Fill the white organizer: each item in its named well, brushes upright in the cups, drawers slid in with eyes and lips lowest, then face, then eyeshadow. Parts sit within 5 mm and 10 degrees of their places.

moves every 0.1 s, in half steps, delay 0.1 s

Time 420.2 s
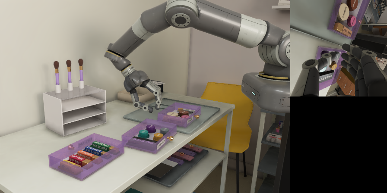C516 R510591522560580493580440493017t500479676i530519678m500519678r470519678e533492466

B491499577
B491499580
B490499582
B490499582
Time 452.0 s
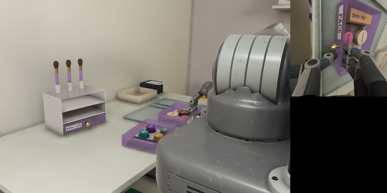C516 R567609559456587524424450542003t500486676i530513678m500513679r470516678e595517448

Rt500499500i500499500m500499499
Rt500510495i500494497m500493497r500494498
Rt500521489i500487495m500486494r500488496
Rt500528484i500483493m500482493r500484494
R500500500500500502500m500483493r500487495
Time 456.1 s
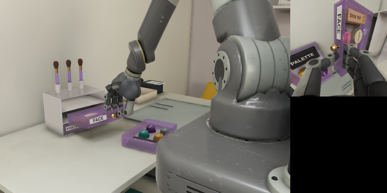C516 R475588497467588534439452564000t500489674i530512678m500512678r470513677e537449425

Re507502503
Re507502503
Re507502503
Re507502503
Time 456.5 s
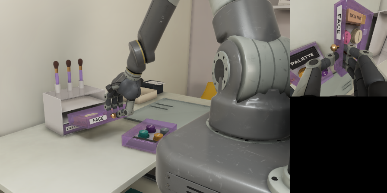C516 R475588497467588534439452564000t500489674i530512678m500512678r470513677e537449425

Re507502503
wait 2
R494502503501502504500
R487506508501502506500t500523488i500483492
R484510511503502506500
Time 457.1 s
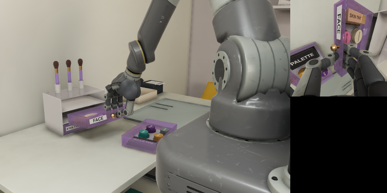C516 R474589498466588534440452564000t500489674i530512678m500512678r470513677e537451427

R484508513503502506500
R486504511
R487498508501500504500
R491496508
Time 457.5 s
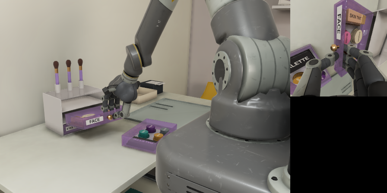C516 R471590500465587535442450564000t500489674i530512678m500512678r470513677e535453429

R493496505
R495498505
R496496503
R496492499
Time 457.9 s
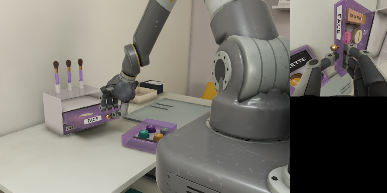C516 R470590502465587535442450564000t500489674i530512678m500512678r470513677e534454429

R495490495
R495490495
R495490495
R493492497
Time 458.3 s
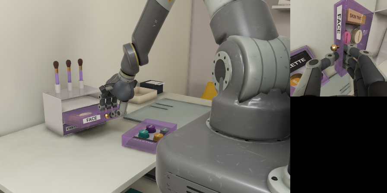C516 R469589501465587535442450564000t500489674i530512678m500512678r470513677e533453428

R494498499503500504500
R494504503505500507500
R495508505508500509500
R493514509510498511500
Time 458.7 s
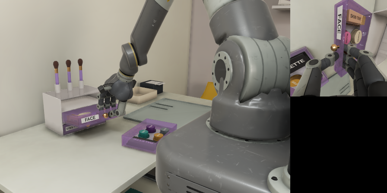C516 R467590502463585538443447563000t500489674i530512678m500512678r470513677e533454429

R492518512510496512500
R493516517510496512500t500522489i500482491
R495514521510494512500
R497512519508494509500
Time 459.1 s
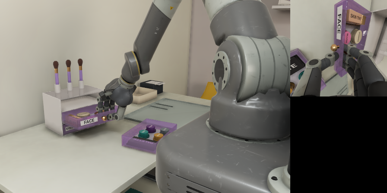C516 R465594505457580542445440558000t500489674i530512678m500512678r470513677e538459436

R498506514505496507500
hold
R500498500
hold
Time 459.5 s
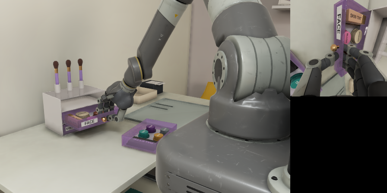C516 R465595507453578543445437555000t500489674i530512678m500511678r470513677e540462438

hold
hold
R493498507
R483498517m500480490r500484492
R472500525
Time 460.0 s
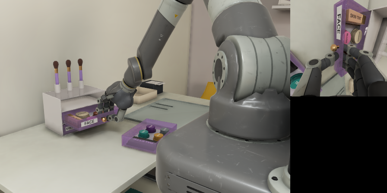C516 R464595509453578542445437555000t500489674i530512678m500511678r470513677e539463439

R466498530
R465498532
R465498532
R470498527501500504500
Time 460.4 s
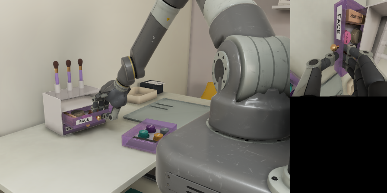C516 R455596516453578542445437555000t500489674i530511678m500511678r470513677e534467441

R477500520500500502500t500517492i500486493m500485493r500488494
R488498512t500506498i500495498m500495498r500496498
R495500505t500499500i500501500m500501500r500501500
R498500502t500498500i500502500m500502500r500502500
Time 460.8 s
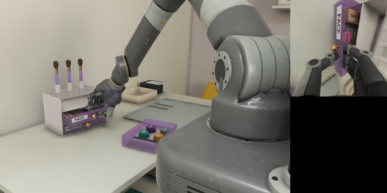C516 R452596519453578542445437555000t500489674i530512678m500512678r470514677e532470442

Rt500497500i500503500m500503500r500502500
R498504502t500496500i500503499r500502499
Rm500502499
Rt500496501
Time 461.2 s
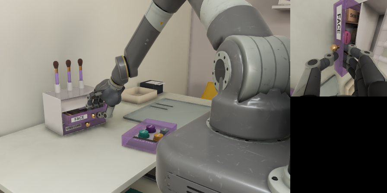C516 R452596520453577542446437555005t500487674i530515678m500515679r470517677e532470443

Rt500497501m500501500r500501500
Rr500499500
Rt500499500r500498500
R500498500i500501500m500501500
R500482500t500499501r500500501
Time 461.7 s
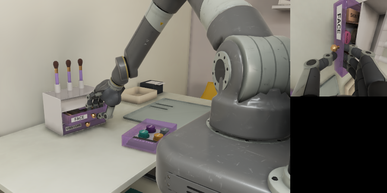C516 R452596520453577542446436555010t500483674i530517678m500517678r470516677e532470443

R502466498500500498500
R511464490497500496500t500499501
R519470481497500494500t500502501i500497501m500495500r500498501
R528484473494500491500i500496501r500496501
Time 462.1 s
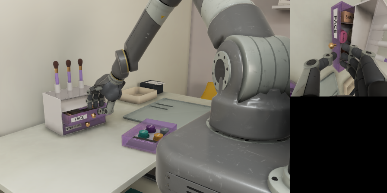C516 R454589518454579542444438556011t500483675i530517678m500517678r470516678e533464439

R531494468494500489500i500496500m500496500
R532508470494500489500t500507498i500496499m500496499r500496499
R528518473494500491500t500501500i500498500m500499500r500499500
R518528485i500499500
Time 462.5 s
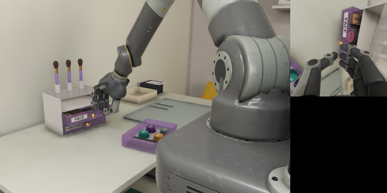C516 R461591511461584538440445558001t500487675i530512678m500512678r470512678e532460435

R505534495m500501500
R491530508
R483518517
R477508520
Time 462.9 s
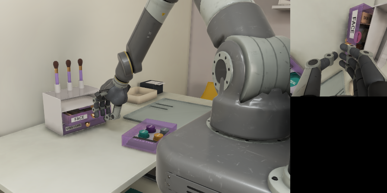C516 R460597512461584538440446559003t500486676i530511678m500512678r470513678e530464438

R474500525
R474500525i500502501
R475500522
R479500520i500503501
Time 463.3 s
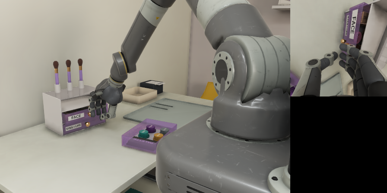C516 R454597518461584537440446558003t500486676i530511678m500513678r470513678e526467439

R483500517
R486500513i500503501
R489500510i500503501
R495500505500500500500
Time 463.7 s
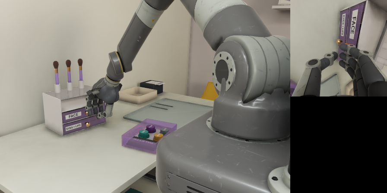C516 R451597520461584537440446558003t500486676i530511677m500513678r470513678e524470440

Ri500505501
Ri500505502
Ri500506502
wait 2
Ri500507503
hold
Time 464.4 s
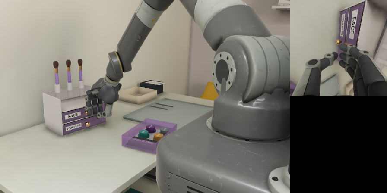C516 R451597520461584537439446558003t500486676i530511677m500513678r470513678e524470440

hold
Ri500507502
R504498499
R518488487
R534480472t500495500i500511502m500505500r500505500
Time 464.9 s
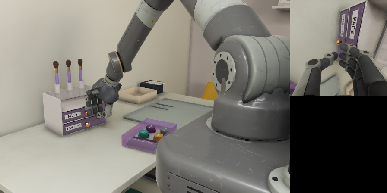C516 R452596520461584537439446558003t500486676i530515679m500513678r470513678e525468440

R547484466500498498500i500504500
R557494466497496496500t500495500i500500499
R575500461497492496500
R590498457497490494500i500497499
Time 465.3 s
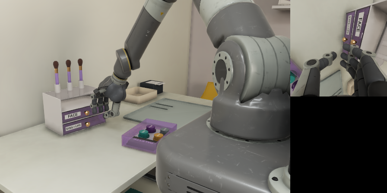C516 R463594512461585536437447557013t500481676i530520679m500517678r470517678e535461437

R601498449495486493500
R603500446493484493500
R605500448495484493500
R606500446495484493500
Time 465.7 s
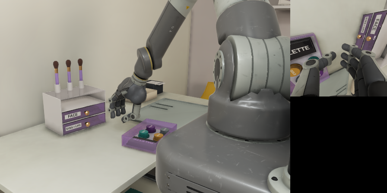C516 R485593501462588530429452552014t500480676i530518678m500517678r470518678e555456433

R606500446493484493500
R605502448493484495500
R599506451495486495500
R588510455495490497500
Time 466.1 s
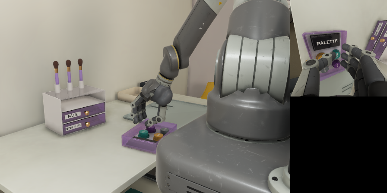C516 R510594487464590522421457544014t500480676i530518678m500517678r470518678e575453426

R565514465495492497500
R543518479
R521514490498498498500
R510506496
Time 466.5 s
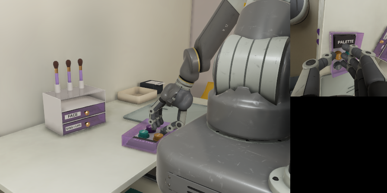C516 R521597482464591519419459542014t500480676i530518678m500517678r470518678e583455423

hold
R500500500
hold
hold
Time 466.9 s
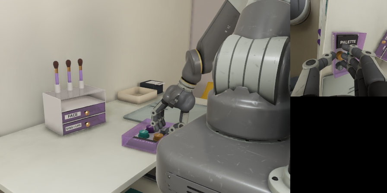C516 R521597482464592519419460542014t500480676i530518678m500517678r470518678e584455423

hold
hold
hold
R500516500500498500500
R502534498
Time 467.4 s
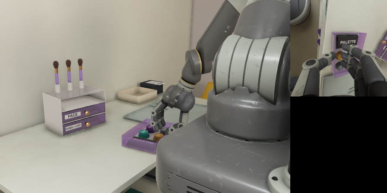C516 R521598481464592518418460541014t500480676i530518678m500517678r470518678e584456424

R502544500
R500544500
R500536500
R500526498t500504500i500495500m500496500r500495500
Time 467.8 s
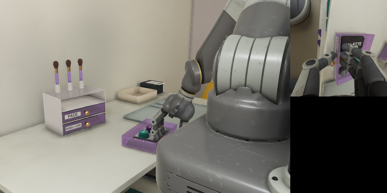C516 R521608482464591518418460541014t500480676i530518678m500517678r470518678e583461430

R500512498t500505500i500494500m500495500r500494500
R500504500t500505500i500494500r500494500
Rt500505500i500494500m500495500r500494500
Rt500505500i500499499m500495500r500499499
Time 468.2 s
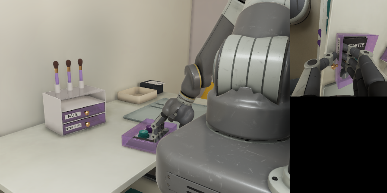C516 R521609481464591518418460541005t500485676i530513679m500513678r470513679e582462431

Rt500505500m500499500r500499499
Rt500505500i500500499m500501499
Rt500510495i500491497m500493497r500491497
Rt500520489i500484494m500485494r500484494
Rt500528482i500480491m500480491r500479491
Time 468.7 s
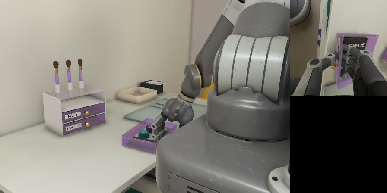C516 R521609481464592518418460541000t500489675i530511678m500511678r470511678e582462431

R500500500500500502500i500482492m500482492r500481492
hold
Rt500527484m500483493
Ri500483493
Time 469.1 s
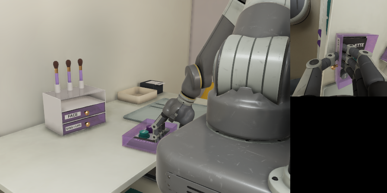C516 R521610481464591518418459541000t500489675i530510678m500510677r470510678e583462431

R502498498503500506500
R502498498506500511500
R504496497507500517500
R504494499509500519500
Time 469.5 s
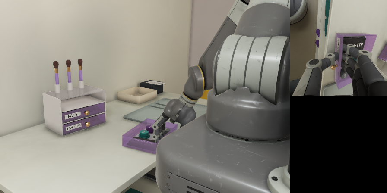C516 R521609481456587522422451539000t500489675i530510678m500510678r470510678e591466430

R504492499512500520500
R502488498512500520500
R498472498
R488456500503502506500
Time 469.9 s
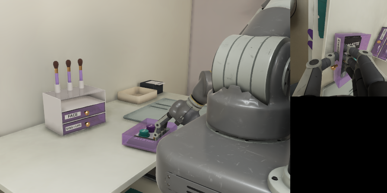C516 R522606481448581526427442537000t500489675i530511679m500511679r470511679e605472424

R464450500500506500500
R443448499500508498500
R425450500499512496500i500481491m500482491
R417452500499514496500
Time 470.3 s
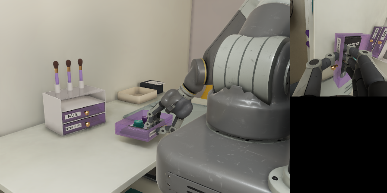C516 R508594481452583528429445544000t500489675i530511679m500511679r470511679e590459424

R415456498499514496500
R421462499499514496500
R427466502501514496500
R431468501501512496500
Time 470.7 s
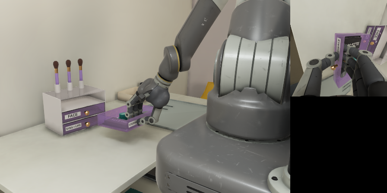C516 R491587482459586532432448552000t500489675i530511679m500511678r470511679e563447422

R433468501499512496500
R436468503500512498500
R436470503500510498500
R436470503499510496500
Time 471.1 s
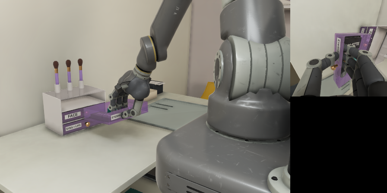C516 R477581483464587532435451559000t500489675i530511679m500511678r470511679e544442417

R432468503499510496500
R434468503500510498500e434494470
R450476502
R470484503502504500500
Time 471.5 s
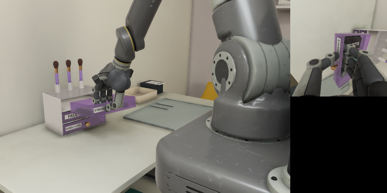C516 R464576483468589533438454564000t500489675i530511679m500511678r470511679e530440411

R484490501
hold
R500496500t500526485r500480490
hold
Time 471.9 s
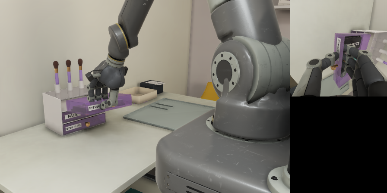C516 R462575484468589533438454564000t500489675i530511679m500511678r470511679e528440410

hold
hold
hold
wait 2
R493500505504500499500
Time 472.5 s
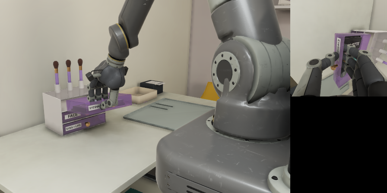C516 R462575484468589533438454564000t500489675i530511679m500511678r470511679e528440410

R486502513504500497500
R483504517504502497500
R483504517504502497500
R486502514
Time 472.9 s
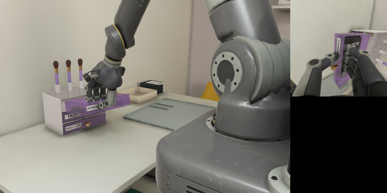C516 R459577487470589534438455564000t500489675i530511679m500511678r470511679e522443411

R490498512
R493496509504500501500
R493496507
R493496505
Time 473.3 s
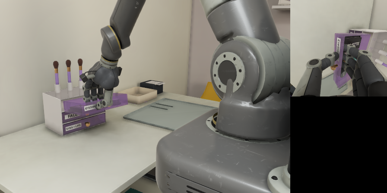C516 R457577489470589534438455564000t500489675i530511679m500511678r470511679e521444412

hold
R498494498
R495490495
R493488493
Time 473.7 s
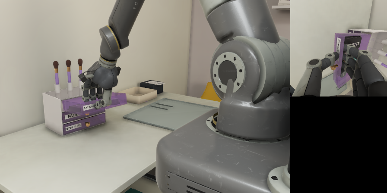C516 R456576489470589534438455564000t500489675i530511679m500511678r470511679e520444412

R495490495
R498494498
R496498503504500501500
R494504503507500505500
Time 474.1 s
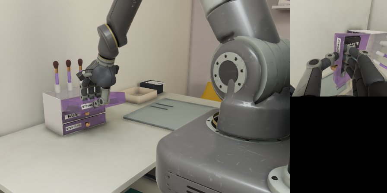C516 R455575489471589535438455564000t500489675i530511679m500511678r470511679e519444411

R495508505510498509500
R495512507512498510500
R494516511512498510500
R492516515512496510500
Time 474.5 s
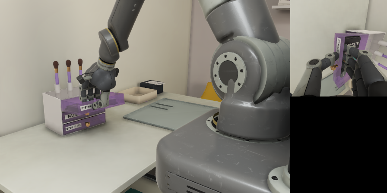C516 R453578490466585539440448561000t500489675i530511679m500511678r470510679e519445413

R497516519510494511500
R501510516507494507500t500526486i500480491m500481491
R502506512507496505500
hold
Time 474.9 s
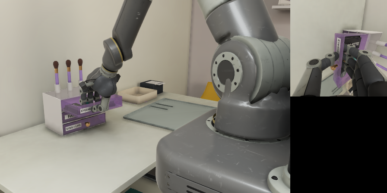C516 R452581494460581542441442556000t500489675i530511679m500511678r470511679e522448419

R500498502
hold
hold
hold
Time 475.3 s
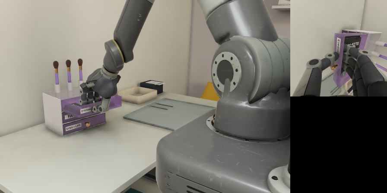C516 R452582495459581542441441555000t500489675i530511679m500511678r470511679e522449420

R493498507
R483498517
R472498527
R468498530
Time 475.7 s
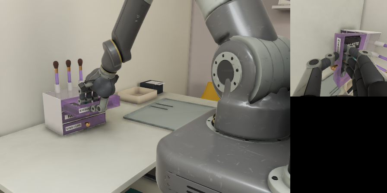C516 R449582498459581542441441555000t500489675i530511679m500511678r470510679e520451421

R467496532
R467496532502498502500
R470496527
R479500520500500500500t500519490i500485493m500486493r500484492
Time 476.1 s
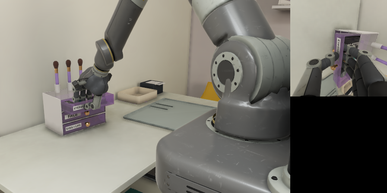C516 R441582505459581542441441555000t500489675i530511679m500511678r470510679e517455425

R488500510t500507497i500495498m500495498r500495498
R495498505t500499500i500501500m500501500r500501500
R498498502t500498500i500502500m500502500r500503500
R498500502502500502500t500497500i500503500m500503500r500503500
